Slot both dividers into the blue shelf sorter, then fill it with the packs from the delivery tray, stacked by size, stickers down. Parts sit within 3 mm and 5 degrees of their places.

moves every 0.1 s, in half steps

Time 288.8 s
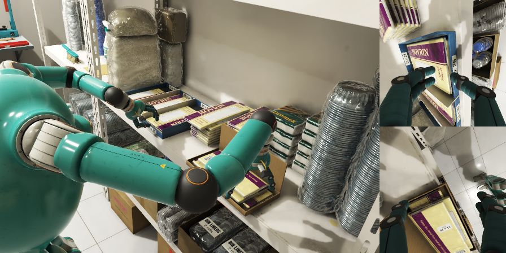C530 R553655429500600500403500477126t500424645i512574646m488574646e508605371 L464664547554569548435570472028t500523645i512478646m488478646e374624565

L491502495
L491502495e499494501
L490502493
L491500492
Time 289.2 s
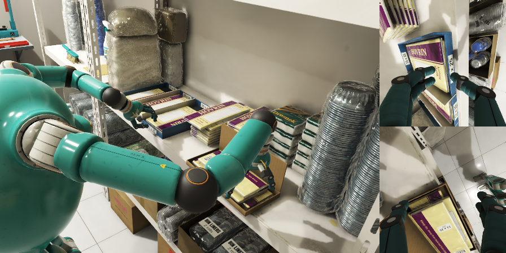C530 R553655429500600500403500477126t500424645i512574647m488574646e508605371 L462664546554569548435570472028t500523645i512478646m488478646e373623565

L491502492
L493502493
L493502496
L494500497
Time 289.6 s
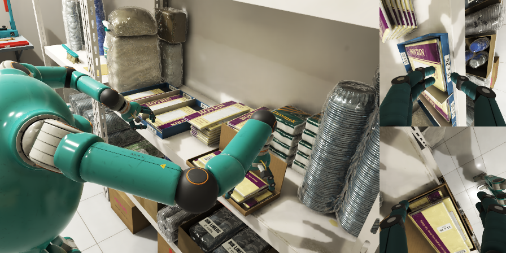C530 R553655429500600500403500477126t500424645i512574646m488574646e508605371 L461664545554569548435570472028t500523645i512478646m488478646e372624565

hold
hold
L507492490496498507500t500503500i500497500m500497500
L512484478493496516500t500506500i500494500m500494500
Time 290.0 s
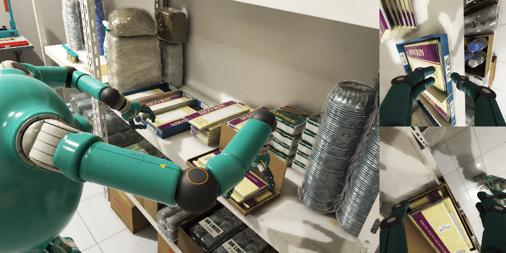C530 R553655429500600500403500477126t500424645i512574646m488574646e508605371 L461663543551572547433568470031t500525645i512477646m488477646e374624565

L523474461489500523500
L528470450488508530500
L537472441490526531500
L542476438491542530500
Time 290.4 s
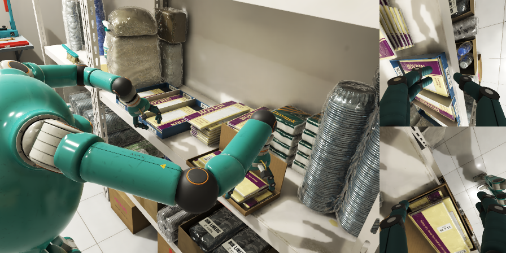C530 R553655429500600500403500477126t500424645i512574647m488574646e508605371 L468658532539585536417550475040t500529645i512472647m488472647e388619561

L546486439495560526500
L548494444496574518500
L551502452494576506500e508486500
L557506460488572492500
